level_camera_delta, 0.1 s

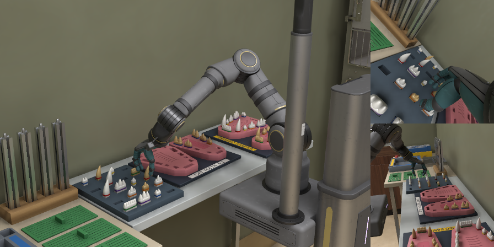R -123 715 1541, 0 100 0, -72 0 70, 39, tips 12 13 104, 18 65 106, 3 64 105. Base. Camera 1605, 0 34 94, 100 0 0

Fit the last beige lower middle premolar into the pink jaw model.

R499500496500501500501t500500500i500501500m500501500 B500500500
